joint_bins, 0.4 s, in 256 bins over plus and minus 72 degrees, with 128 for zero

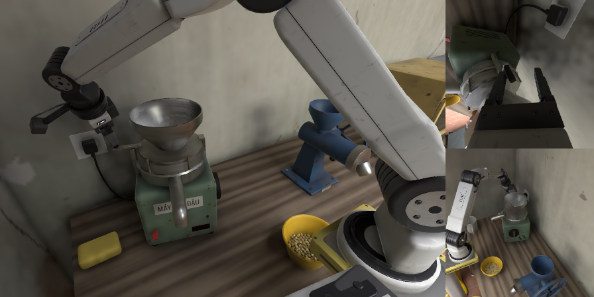R joints -42 38 78 -32 55 139, 596 327 318, 44 -18 -88, 89 20 41, 49. Camera 40 339 587, 72 -42 -54, -51 -86 0

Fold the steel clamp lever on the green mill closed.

126 124 133 127 128 130 171
